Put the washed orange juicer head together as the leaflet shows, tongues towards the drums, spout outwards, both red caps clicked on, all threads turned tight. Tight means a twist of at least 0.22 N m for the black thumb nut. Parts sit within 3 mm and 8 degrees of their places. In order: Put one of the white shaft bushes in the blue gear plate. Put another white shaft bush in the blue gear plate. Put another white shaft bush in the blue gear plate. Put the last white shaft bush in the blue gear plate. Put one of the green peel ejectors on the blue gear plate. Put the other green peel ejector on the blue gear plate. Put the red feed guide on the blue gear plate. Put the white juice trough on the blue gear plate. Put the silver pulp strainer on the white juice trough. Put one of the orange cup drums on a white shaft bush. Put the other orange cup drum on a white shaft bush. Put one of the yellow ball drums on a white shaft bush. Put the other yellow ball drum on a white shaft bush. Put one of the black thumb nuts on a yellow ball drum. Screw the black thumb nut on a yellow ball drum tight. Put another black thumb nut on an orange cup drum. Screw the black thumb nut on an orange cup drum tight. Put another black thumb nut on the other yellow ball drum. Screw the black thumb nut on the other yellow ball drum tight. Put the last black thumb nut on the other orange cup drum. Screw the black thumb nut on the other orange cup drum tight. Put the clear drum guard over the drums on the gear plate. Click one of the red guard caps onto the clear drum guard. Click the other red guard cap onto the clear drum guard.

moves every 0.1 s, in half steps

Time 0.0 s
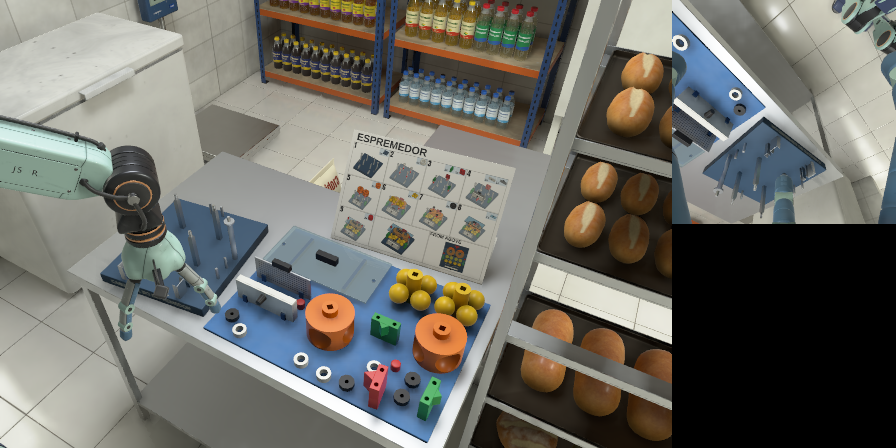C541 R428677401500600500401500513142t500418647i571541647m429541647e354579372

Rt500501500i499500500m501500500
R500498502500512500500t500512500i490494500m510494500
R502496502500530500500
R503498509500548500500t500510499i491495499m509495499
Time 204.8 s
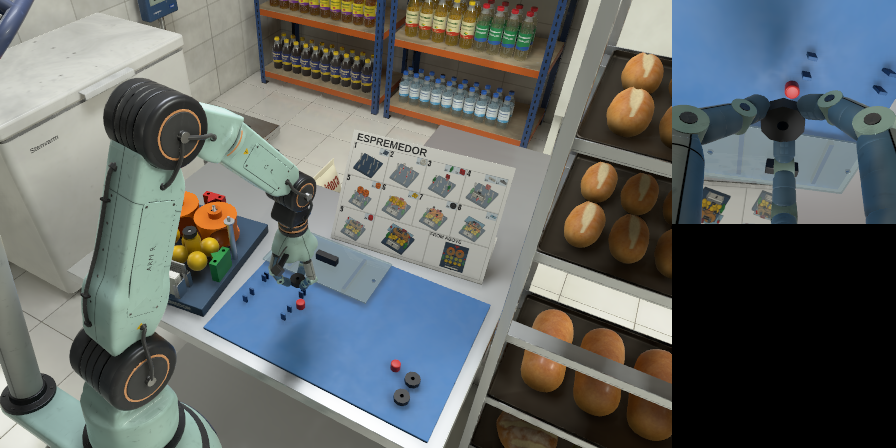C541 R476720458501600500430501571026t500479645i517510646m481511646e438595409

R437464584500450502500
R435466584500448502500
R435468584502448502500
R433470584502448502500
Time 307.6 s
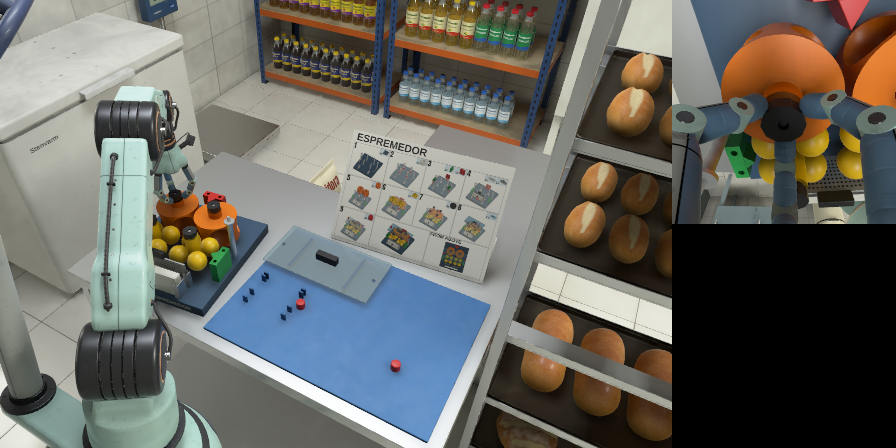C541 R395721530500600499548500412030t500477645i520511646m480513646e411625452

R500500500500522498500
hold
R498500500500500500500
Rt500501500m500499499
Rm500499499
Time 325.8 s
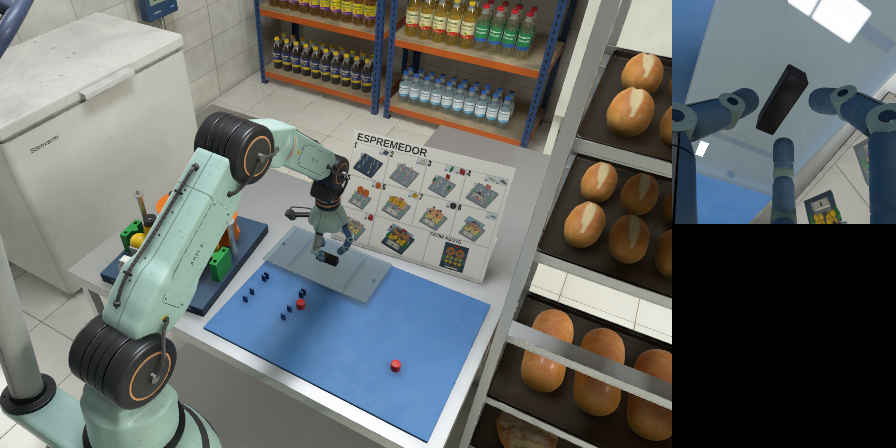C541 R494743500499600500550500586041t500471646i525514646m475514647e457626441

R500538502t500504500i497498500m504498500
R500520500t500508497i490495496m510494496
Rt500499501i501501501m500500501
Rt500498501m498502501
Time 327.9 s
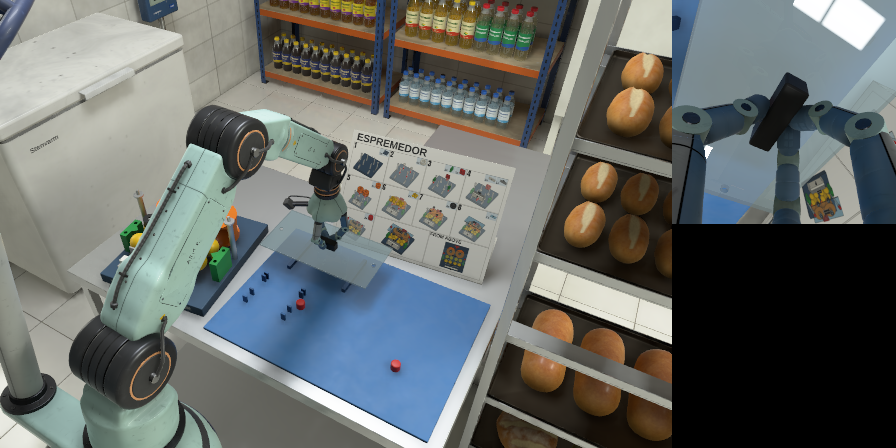C541 R493730500500600500550500587011t500480646i507508642m494508643e454620438

R466392506498496500500
R452400508i491483490m508481490
R437408510500498500500
R423418511500498500500t500525485i492483490m507481490
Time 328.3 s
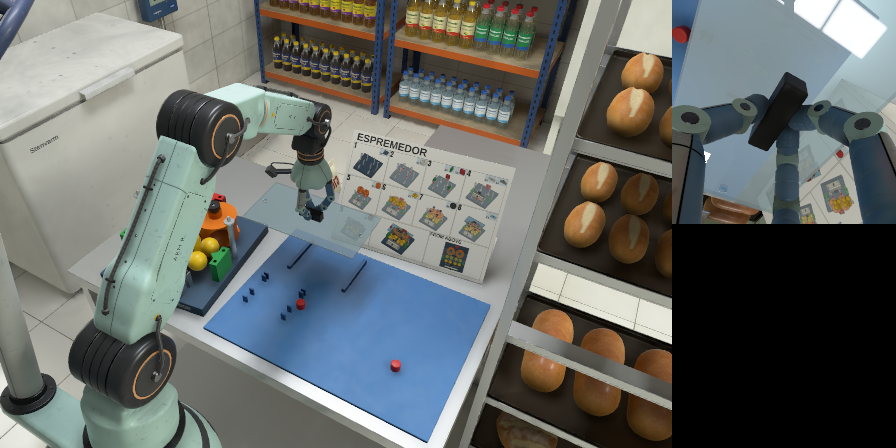C541 R483708502500600500548500588011t500479646i507507642m494507643e446610431

R414430514500496502500i493483491
R408444515
R400452517500498502500t500524487i483487486m518487485
R396462517500496500500
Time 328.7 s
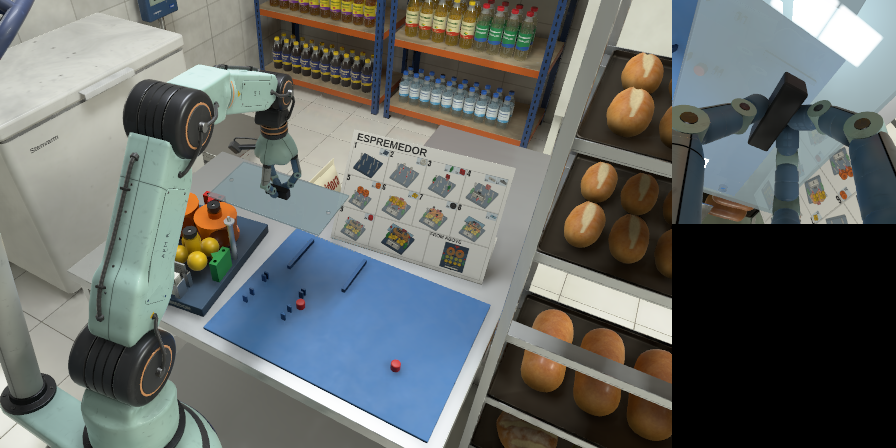C541 R463695505500600500546500589011t500479646i507507642m494507643e436604427

R392470516
R391480518500498502500
R389488519500498502500
R391498518500496502500t500523488m516485486
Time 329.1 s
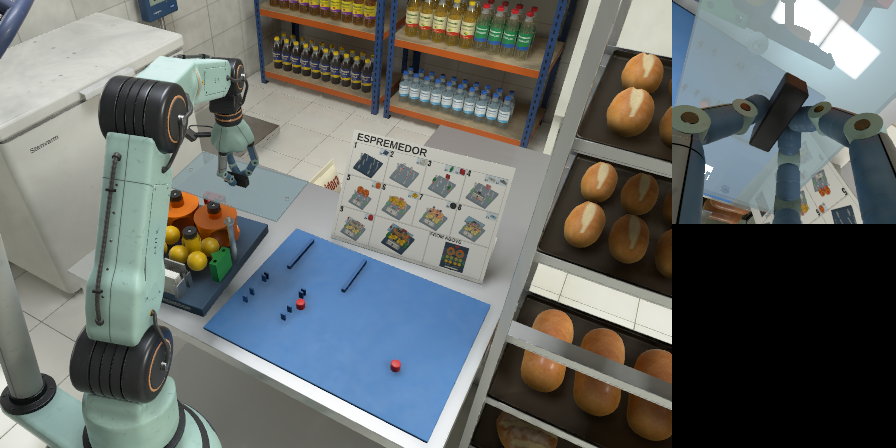C541 R438690509501600500544500590011t500480646i506508642m495508642e428602426

R393506518500496502500
R393516518500496502500
R394526516
R410538513500496500500
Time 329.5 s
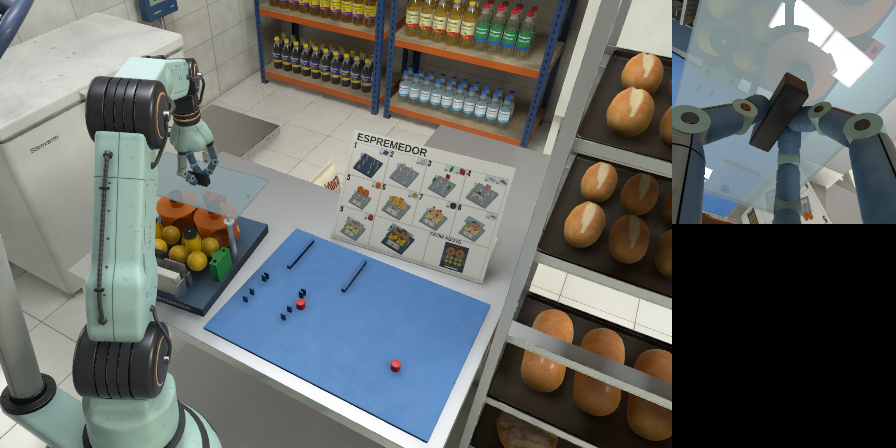C541 R415694513500600500542500591011t500480646i506508642m495508642e421604430

R425548511
R456548509500496502500
R481540503
R496522499
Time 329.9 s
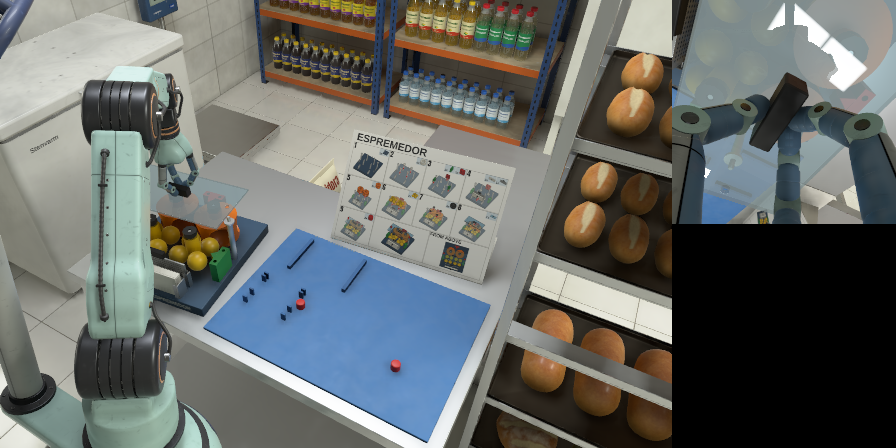C541 R404704515501600499539501592011t500480646i506508642m495508642e417608436

Ri485485487m515484486
hold
R500498500
hold
hold
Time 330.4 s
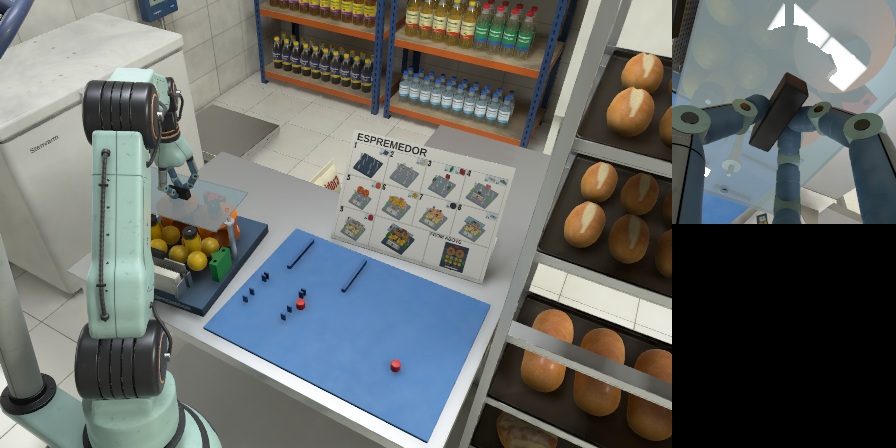C541 R404705515500600500539500592011t500480646i506508642m495508642e417608436

R502512500498500502500
R502524500495500503500
R502524502
R502518500t500521489i488486489m512485488
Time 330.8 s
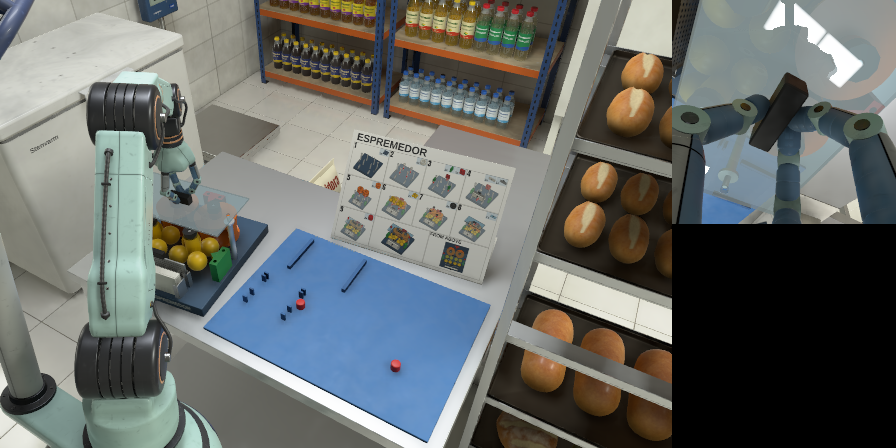C541 R404710515499600497539503592011t500480646i506508642m495508642e417610438

R500518498t500517492i493489493m507487492
R500518500t500514494i496491496m504489495
R500512500t500512495i499492497m502491497
Rt500511495i500494498m500492498
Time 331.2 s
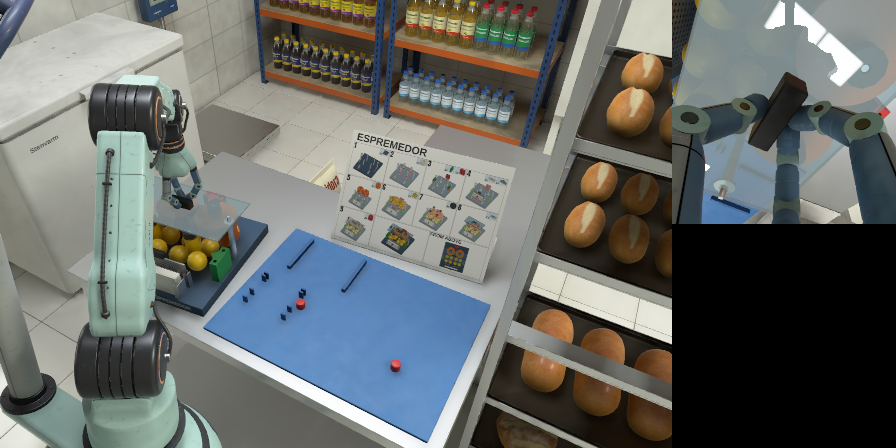C541 R404713515499600498539503592012t500479646i507508642m494507642e417611439

Rt500510496i502495499m499493499
Rt500509497i502495500m498494500
R500502500t500507498i501497500m499497500
Rt500502499i500499500m500498500
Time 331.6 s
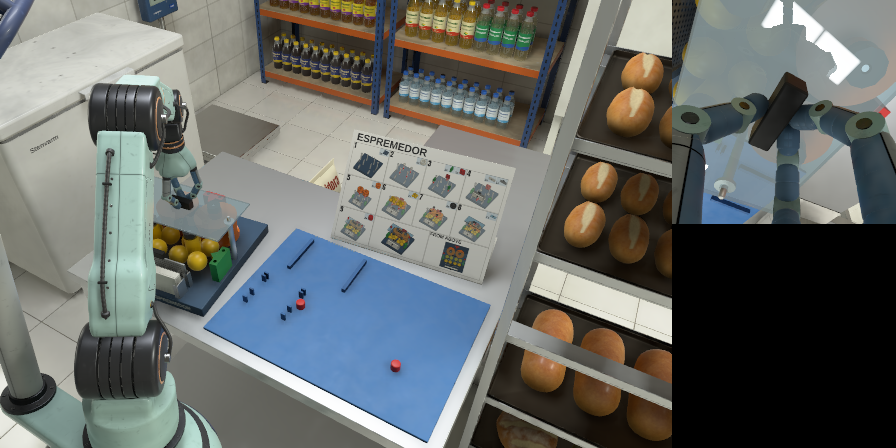C541 R404713515499600498539503592014t500478647i508509642m493508643e417611439

Rt500499500i501500500m499500500
Rt500497500i503501500m497501500
Rt500495500i505502500m495502500
Rt500495499i511504502m487504502
Rt500498500i511503503m486504503
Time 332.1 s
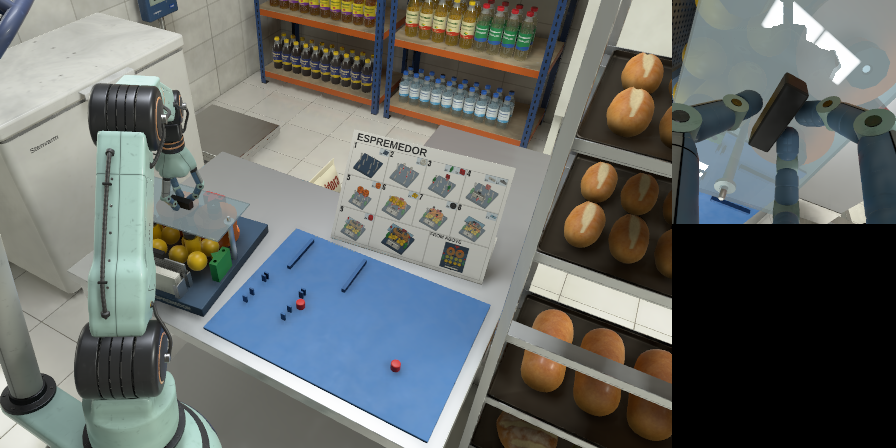C541 R404713515499600497539503592027t500473646i515511643m485511644e417611439

Rt500501500i509502503m490503503
R500496500i505501502
R502476500t500501500
R505456497500496500500t500499500i502501501m498500500
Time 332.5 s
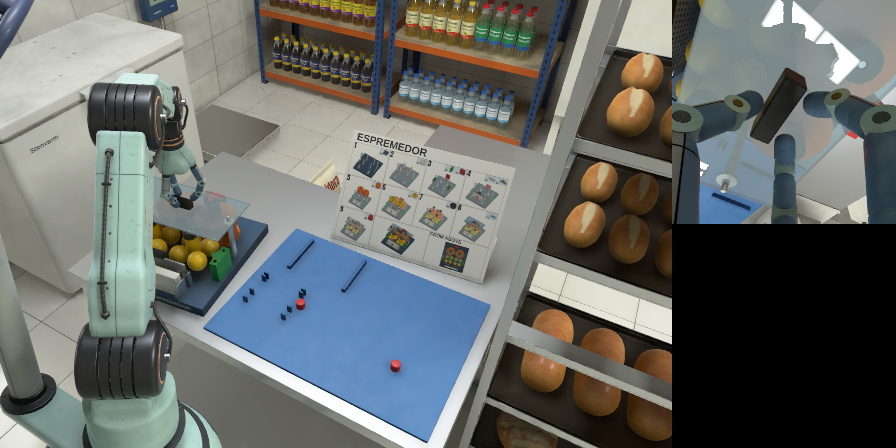C541 R404709515499600497539503592035t500474647i522513646m478513646e417610439

R521450483500492500500
R542458471500490500500m499500500
R564472456500488500500
R580486447500488500500i501500500
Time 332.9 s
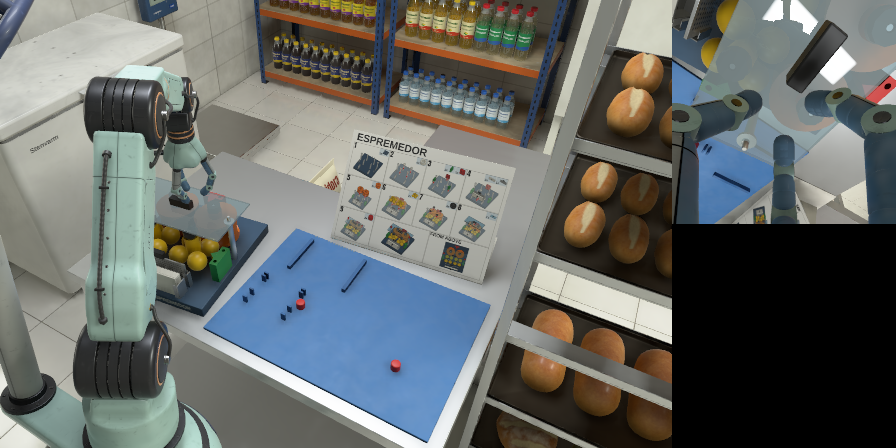C541 R415702507499600498531502595037t500473647i523513646m477513646e421604431

R587500440500490500500
R590510438500492498500
R587516440500492498500
R587522440500492498500
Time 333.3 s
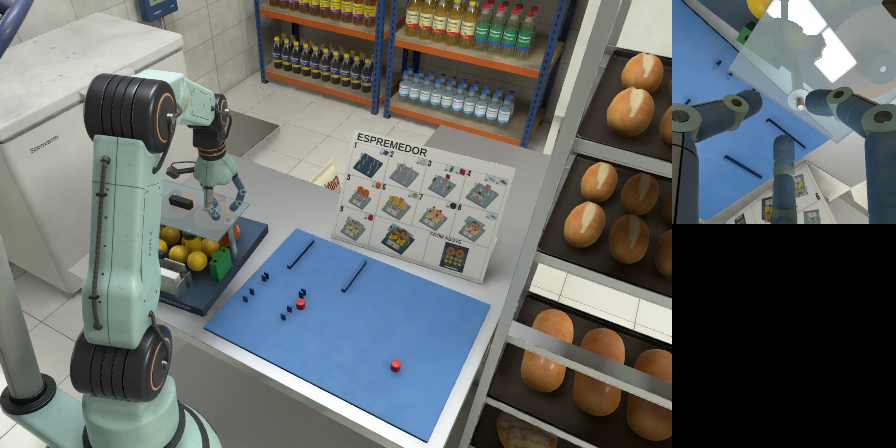C541 R434704494499600499525501597038t500473647i523513646m477513646e427598420

R587528442498492498500
R585532442498492498500
R583536443500492498500
R581542445500492498500
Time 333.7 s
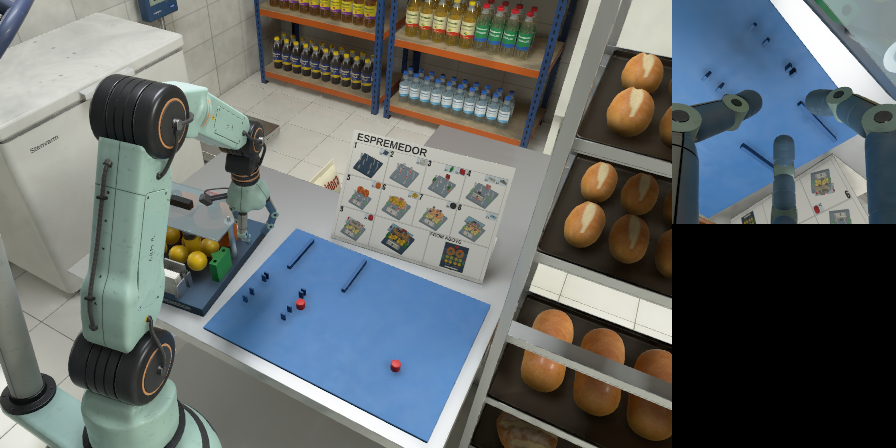C541 R453712481499600499518501598038t500473647i523513646m477513646e432597415

R580548447500492498500
R578554448500492498500
R572560449500490498500
R565566454500490498500
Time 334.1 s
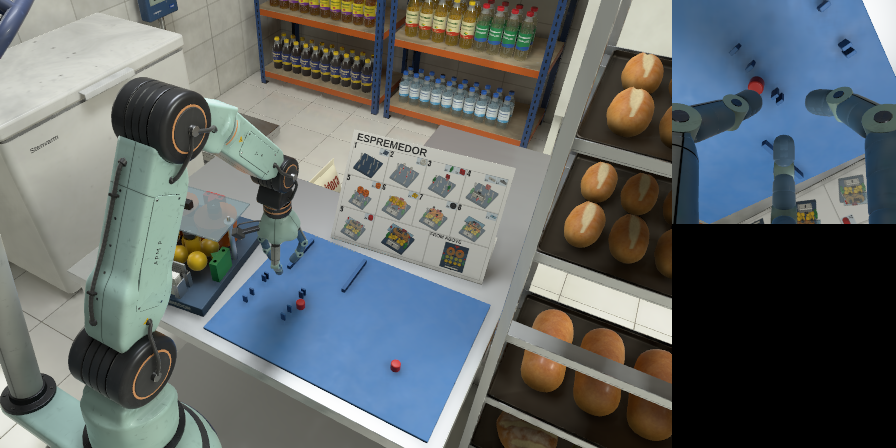C541 R469724470499600500511500599038t500473647i523513646m477513646e439599416

R555572463500492498500
R541574473498492498500
R523562486500492498500
R509546493500494500500
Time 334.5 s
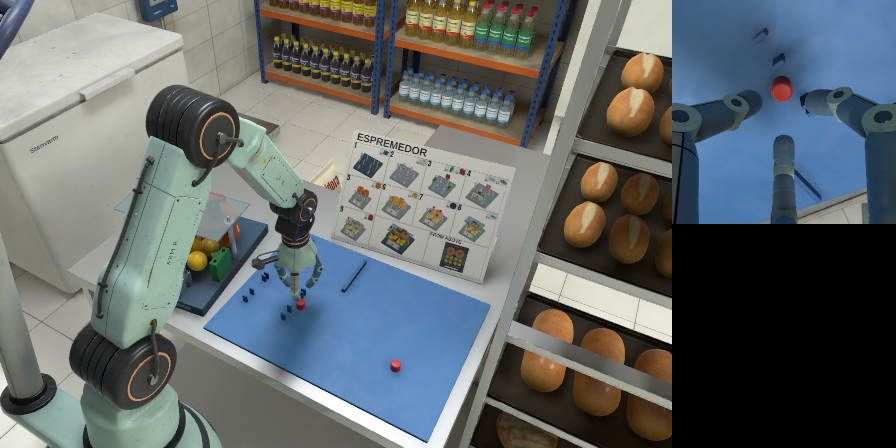C541 R477739465499600500505500600038t500473647i523513646m477513646e447605423

R503524496
hold
R500500500500500498500
hold
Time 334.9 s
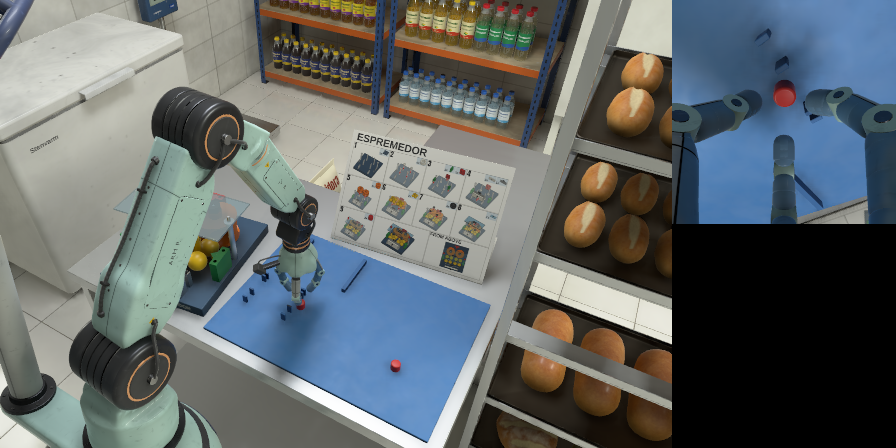C541 R477741464500600500505500600038t500473647i523513646m477513646e448606424

hold
R500524500
R500546502t500504500i497499500m503498500
R502546502t500506498i492496497m507496497
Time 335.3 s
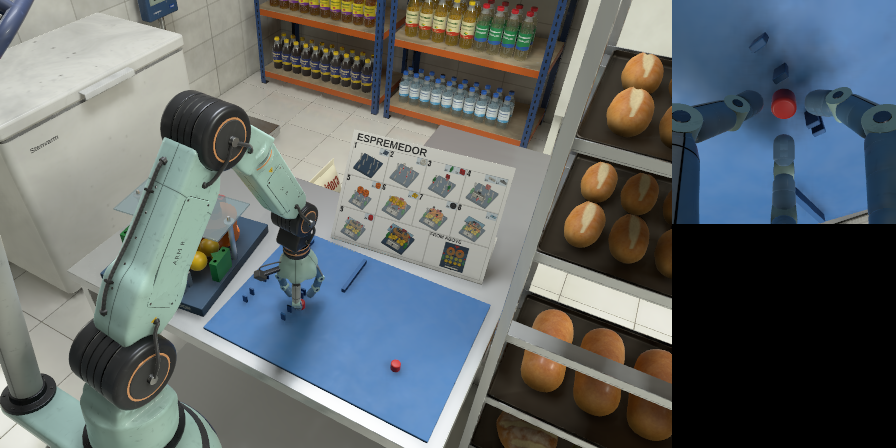C541 R477747464500600499505501600034t500475646i522513646m478512646e450609427

R502536500t500503500i497499500m502499500
R500520500t500508497i490494496m509495496
Rt500498501i502501501m498501501
Rt500498501m498501501
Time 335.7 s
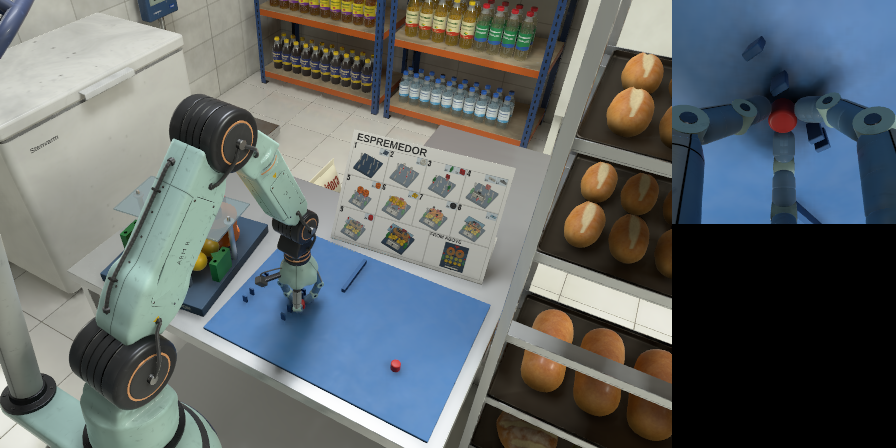C541 R477751465500600500505500600024t500479645i517510645m483510645e452612430

Rt500501502i500500503m500500503
Ri498499502m501499502
Rt500505500i496498500m503498500
Rt500505500i496497500m505497500
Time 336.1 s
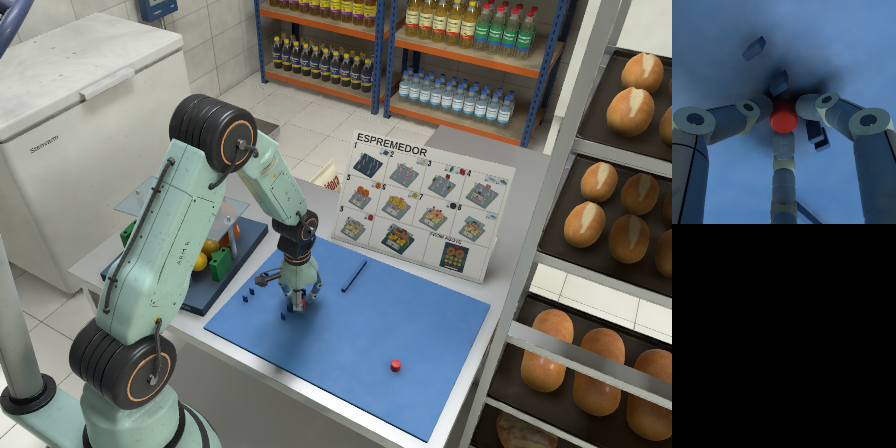C541 R477751465500600500505500600021t500482647i516509647m483509647e452612430

Rt500509496i488493494m512493494
Rt500517491i478487486m522488487
Rt500520488i474485481m526485482
Rt500517490i477487484m523487484
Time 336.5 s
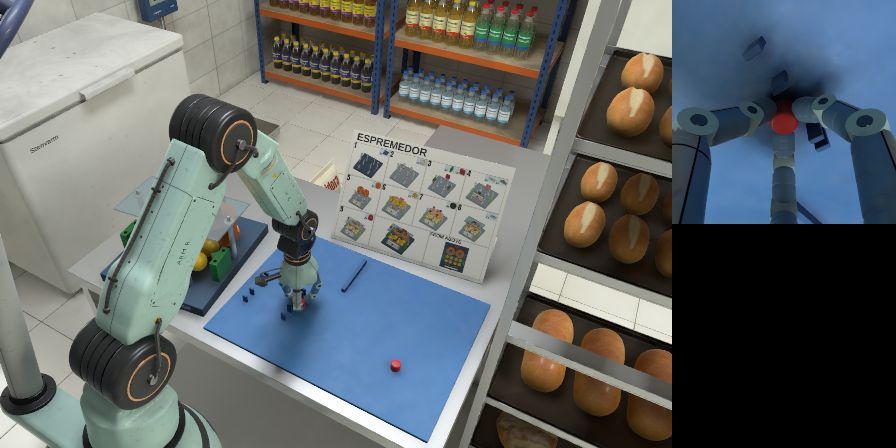C541 R477751465500600500505500600016t500485645i513508646m486508646e452612430

Ri478487485m523487485
Rt500517491i477487485m523487484
Rt500518490i476486483m524486483
Ri475486482m525485482
hold
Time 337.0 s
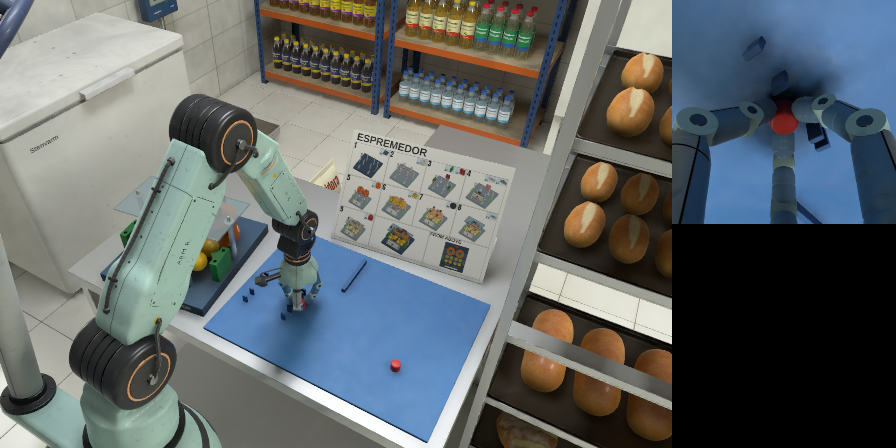C541 R477751465500600500505500600016t500485645i513508646m486508646e452612430

R500502500
Rt500519489m526486482
hold
hold
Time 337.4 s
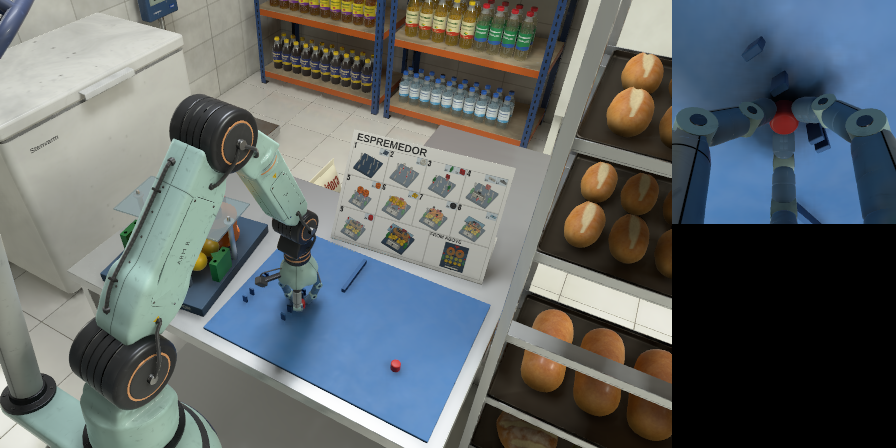C541 R477751465500600500505500600015t500485645i513508646m486508646e452612430

R496474501t500520488i473485481m527484480
R491444507
R477424518
R462416530500502500500
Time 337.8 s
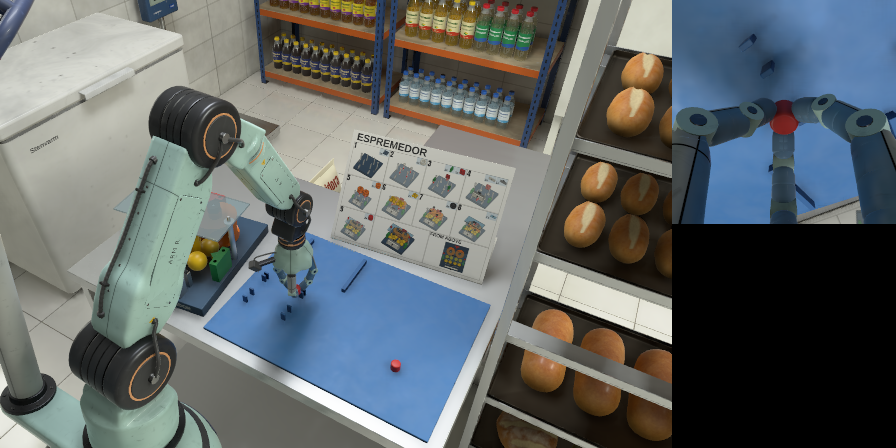C541 R474738467500600500505500600015t500485645i513508646m485508646e447606425

R450416542
R443420549
R436424552
R432430555500502502500i473485480m528484479
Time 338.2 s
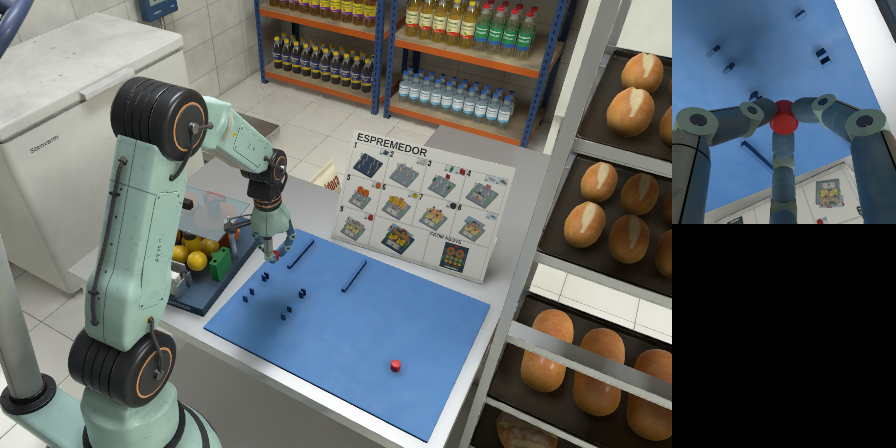C541 R461721478501600500506500600015t500485645i513508646m485508646e437600419

R429436557
R429440561
R426446562
R426454562500502502500
